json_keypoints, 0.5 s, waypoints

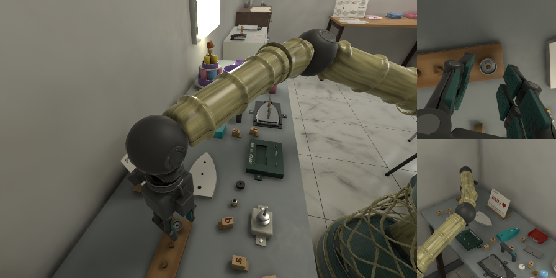R 958 -103 865, 1 -1 -100, -77 -64 0, 42. Camera 921 113 1279, -14 -75 -65, -98 20 -2
{"arm": {"points": [957.3, -102.3, 985.2, 982.1, -83.2, 865.3, 934.6, -122.9, 865.1]}}

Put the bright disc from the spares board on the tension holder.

{"arm": {"points": [960.2, -107.2, 963.0, 981.6, -91.0, 843.1, 941.0, -124.9, 842.9]}}
